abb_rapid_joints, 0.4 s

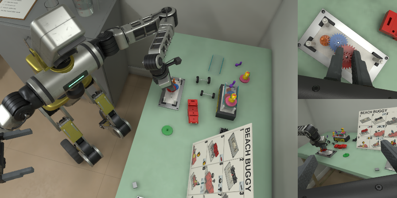R joints -3 68 57 122 -41 67 -23, 308 -276 311, 48 87 -7, 87 -48 4, 110. L joints 110 70 -96 134 -100 105 113, 360 314 56, 26 34 -90, 79 -61 0, 16. Torso joints 229. Base. Camera 718 -197 961, -37 37 -85, 72 69 -1
T_ROB_R: MoveAbsJ [-3.3,67.7,57.2,122.5,-41.4,67.3,-23.4], vmax, fine, tool0;
T_ROB_R: g_MoveTo 110.0;
T_ROB_L: MoveAbsJ [109.5,69.9,-96.3,134.3,-100.0,104.6,113.1], vmax, fine, tool0;
T_ROB_L: g_MoveTo 15.8;
Set_torso [229.1];
Set_base [0.0,0.0,0.0];

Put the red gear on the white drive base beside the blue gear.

T_ROB_L: MoveAbsJ [108.9,70.0,-96.6,134.5,-100.8,104.1,113.4], vmax, fine, tool0;
T_ROB_L: g_MoveTo 0.0;
